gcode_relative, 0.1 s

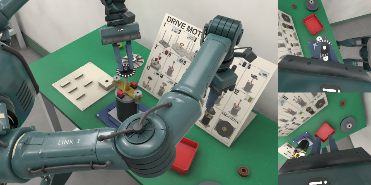R 559 -239 1046, -1 0 -100, 2 -100 0, 26. L 421 -23 1043, -9 -59 -80, -99 16 0, 22. Base. Camera 186 -603 1587, 30 62 -73, 90 -43 0

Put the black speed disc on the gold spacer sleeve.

T2 G91 G1 X0.0 Y0.0 Z0.0 A0.0 B0.0 C0.0 S16.3
